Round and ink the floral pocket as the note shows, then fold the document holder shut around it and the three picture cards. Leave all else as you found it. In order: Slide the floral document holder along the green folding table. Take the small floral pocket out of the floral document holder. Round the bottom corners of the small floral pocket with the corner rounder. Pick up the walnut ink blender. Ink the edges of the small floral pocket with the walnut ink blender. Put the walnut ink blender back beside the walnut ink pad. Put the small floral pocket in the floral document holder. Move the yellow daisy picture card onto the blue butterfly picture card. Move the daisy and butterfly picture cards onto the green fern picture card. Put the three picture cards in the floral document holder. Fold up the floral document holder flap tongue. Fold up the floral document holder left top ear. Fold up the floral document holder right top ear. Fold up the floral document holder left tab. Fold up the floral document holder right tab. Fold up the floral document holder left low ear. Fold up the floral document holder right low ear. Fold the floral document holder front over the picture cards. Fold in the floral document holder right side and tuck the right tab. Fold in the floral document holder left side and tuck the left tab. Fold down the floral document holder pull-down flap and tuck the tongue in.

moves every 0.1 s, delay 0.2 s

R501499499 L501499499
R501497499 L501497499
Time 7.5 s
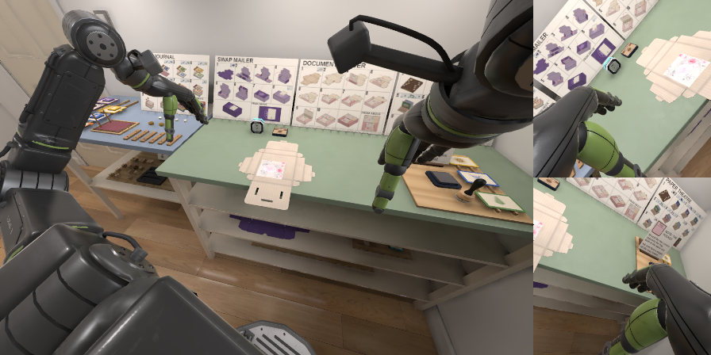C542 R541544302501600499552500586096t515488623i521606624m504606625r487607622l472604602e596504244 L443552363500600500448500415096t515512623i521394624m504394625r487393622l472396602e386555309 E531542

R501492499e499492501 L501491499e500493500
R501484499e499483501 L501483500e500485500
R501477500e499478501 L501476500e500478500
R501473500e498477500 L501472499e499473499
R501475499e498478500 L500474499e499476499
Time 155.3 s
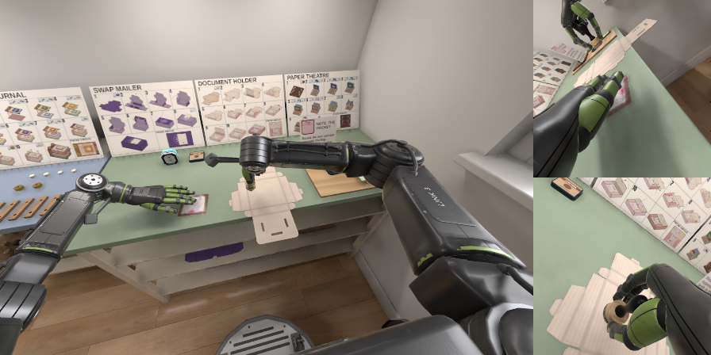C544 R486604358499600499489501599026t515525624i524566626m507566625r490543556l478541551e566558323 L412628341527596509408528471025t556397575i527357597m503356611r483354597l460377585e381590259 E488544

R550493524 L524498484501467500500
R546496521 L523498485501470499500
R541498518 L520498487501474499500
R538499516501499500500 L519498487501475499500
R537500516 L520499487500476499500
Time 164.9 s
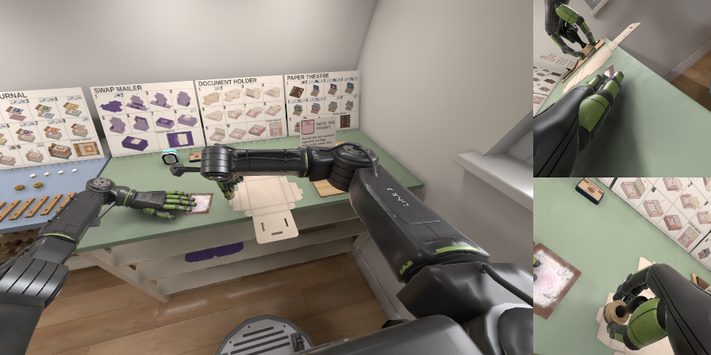C544 R471608352502600496494504600026t515525624i524566625m507566625r490543556l478541551e549559325 L408635342533594505406533490030t556397575i525357597m502347602r482355598l460377585e387586271 E488544

R565487513501498501500 L505506470499495505500m503516515
R565489514501498501500 L506506469498495504500i502501502
R565492515501498501500e559494476 L507506469498495504500m504516515e483498464
R565495514e556494472 L507506470499496504500
R564498514501499500500e551495469 L506506471499497504500m505516515
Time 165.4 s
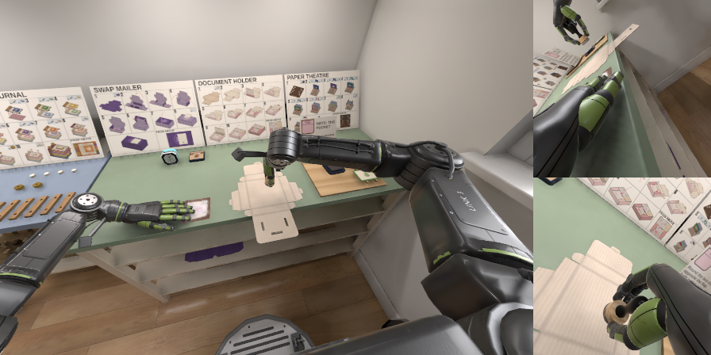C544 R505602360500600499489501599026t515525624i524566625m507566625r490543556l478541551e583556317 L410635329531595509408532479030t556397575i527357597m499347602r482355598l460377585e377590250 E488544

R563502513 L506506474498497503500m506515515
R562503514 L505506480498498503500
R561505514 L502506488m507516515
R561507514 L500500495498501504500i500499499m508516515
R562508513 L500488497i499499499m508517515
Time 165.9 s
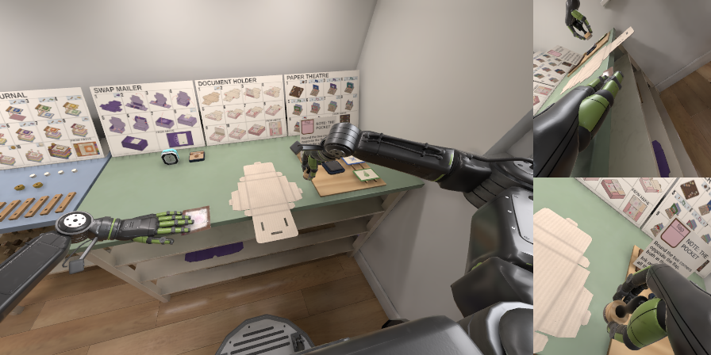C544 R539603367500600500488500599026t515525624i524566625m507566625r490543556l478542551e606555301 L413635320531594511409533473030t556397575i528358598m500346602r482355598l460377585e372588238 E488544

R561507513e521495472 L500479497m507515513
R560507512 L499476498i499500499m504509507
R552510511501500500500 L498474503500499502500m501500499
R536518507 L495472510500496501500m497488490
R520521503 L491472515500494500500m495486488
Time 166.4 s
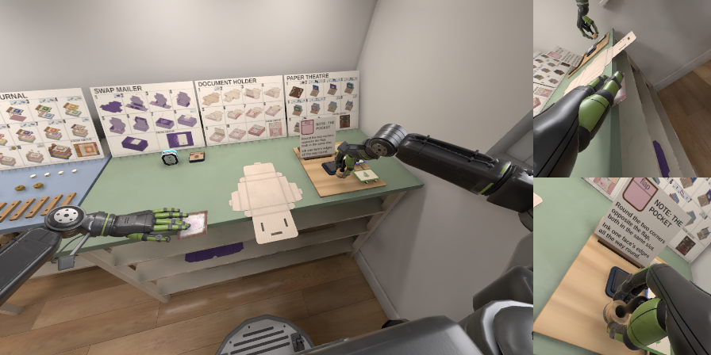C544 R570609374500600500488500599026t515525624i524566625m507566625r490543556l478541551e616555287 L412626319528596510408529472022t556397575i527357597m509361615r482355598l460377585e369584238 E488544

R507520501 L490472518500494500500
R501514500 L492477515500495500500m498496495
R499506499 L496488507m499498497
Lm500499498
hold
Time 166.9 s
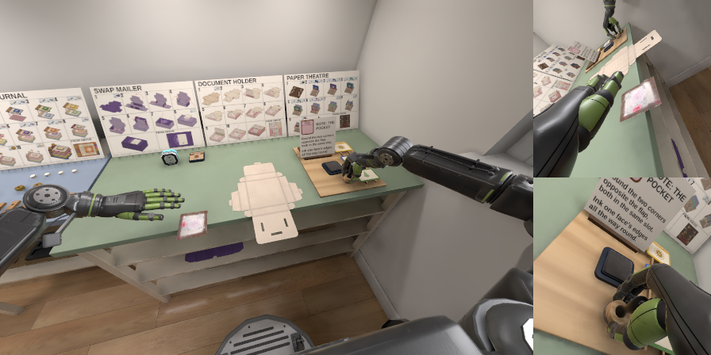C544 R575618375500600500488500599026t515525624i524566625m507566625r490543556l478541551e616557286 L408615327527596512411529464030t556397575i527357597m504347602r482355598l460377585e369581242 E488544

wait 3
R499499499
hold
hold
R499499499
hold
Rt502516496i498491498m500494498 L499500500
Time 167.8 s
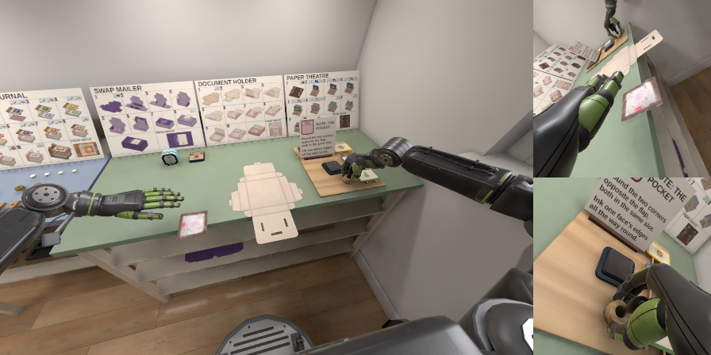C544 R575618375500600500488500599026t515525624i524566625m507566625r490543556l478541551e616557286 L408615327526596512411529464030t556397575i527357597m504346601r482355598l460377585e369581242 E488544

Rt501506499i499497499m500498499
Rt500499500i500501500m500501500 L500499499
Rt500497500i500503500m500503500
Rt500495500i500504500m500505500
Rt500491500i500510500m500510500r500499502l500499501
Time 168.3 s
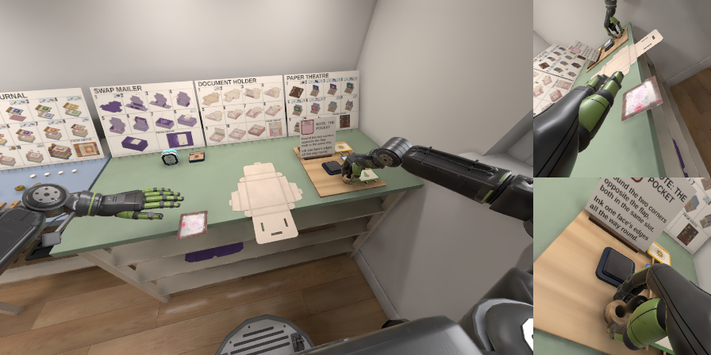C544 R575618375500600500488500599029t515523624i524567626m507567625r490543556l478541551e616557286 L408615327526596512411529464030t556397575i527357597m504346601r482355598l460377585e369581242 E488544

Rt500494500i500508500m500508500r500498506l500498505
Rt500497500r500499505l500499504
Rt500501500r500499503l500500505
Rt500501500r500498503l501499504
Rr500498504l501499504
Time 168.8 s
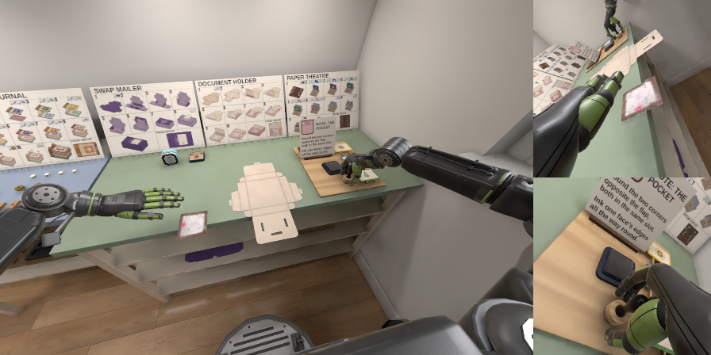C544 R575618375500600500488500599046t515516624i524577626m507577625r490541561l478540555e616557286 L408615327526596512411529464030t556397575i527357597m504346601r482355598l460377585e369581242 E488544

hold
Rr500500502
Rr500501501
Rr500501501
R500497499t500495500i500505500m499505500
R500486499
R500473499m500504500
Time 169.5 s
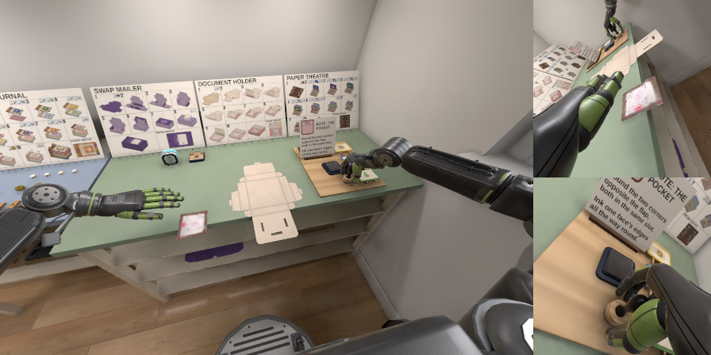C544 R575618375500600500488500599046t515517624i524577626m507577625r490540565l479539559e616557286 L408615327526596512411529464030t556397575i527357597m504346601r482355598l460377585e369581242 E488544

R500460499t500498500
R499453497
R494454488
R488462476
R481473463
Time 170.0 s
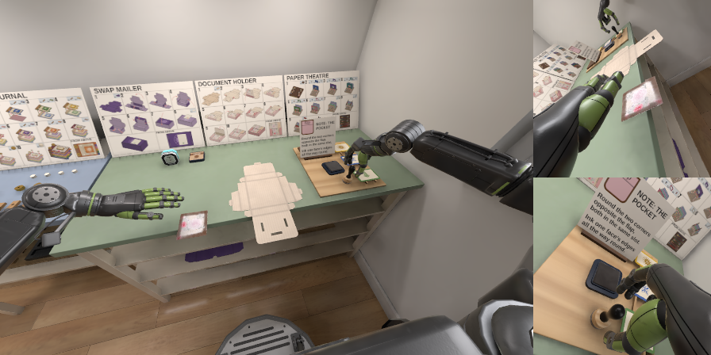C544 R575600375500600500488500599055t515512624i524582626m507582625r490540566l479539559e618553284 L408615327526596512411529464030t556397575i527357597m504346601r482355598l460377585e369581242 E488544

R477483455
R483492467
R493497487
hold
hold
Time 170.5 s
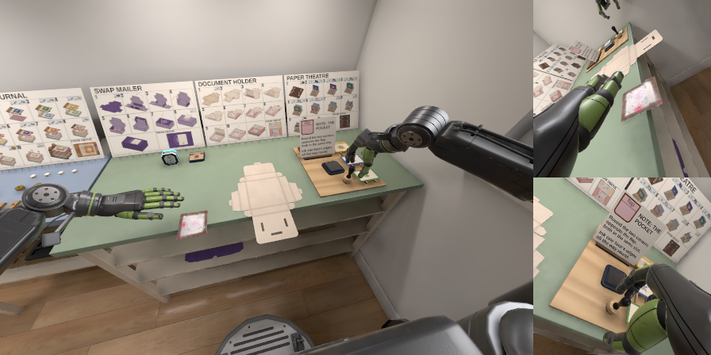C544 R566590358500600501488499599055t515512624i524582626m507582625r490540566l479539559e621551278 L408615327527596512411529464030t556397575i527357597m504346601r482355598l460377585e369581242 E488544

hold
hold
Lt502501500i500501501m500501501
Lt517516509i497508509m499515513r500506506l500501501
Lt522544528i493516516m499568523r502539522l501515513
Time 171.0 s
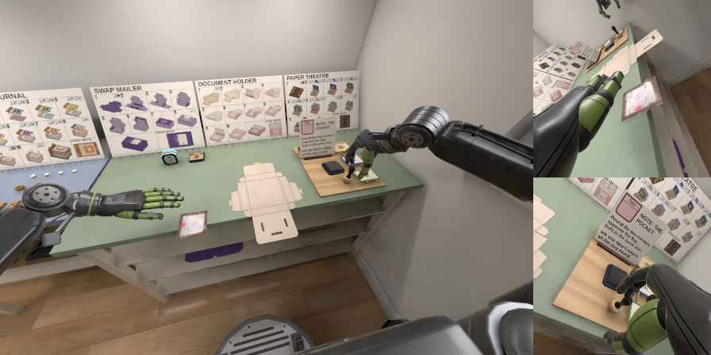C544 R566590358500600500488500599055t515512624i524582626m507582625r490540566l479539559e621551278 L408615327527596512411529464030t556397575i527357597m504347602r482355598l460377585e369581242 E488544

Lt503573543i490531523m501601493r505586510l510559516
Lt461589541i492524516m503587457r507594467l517579488
Lt441575523i496521511m505541452r506561448l514562462
Lt457544506m502508479l512524460
Lt475520497m500501494l505503483
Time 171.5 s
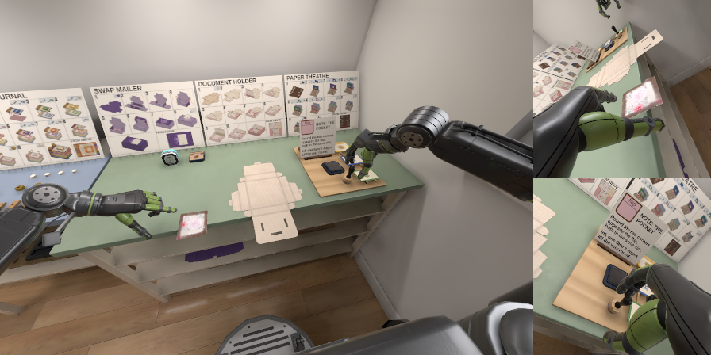C544 R566590358500600500488500599055t515512624i524582626m507582625r490540566l479539559e621551278 L408615327526596512411529464055t540492626i516389621m506455581r490459581l474459580e369581242 E488544

Lt491508498m500500497r500500495l502500494
L501500496502499496500t494489500i499511502r500500498l501500498
L502501490506497488500t498484501i499512502
L503502484509496482500i500513501l500500499
L504502482509496480500t500489500i500511500e499507470
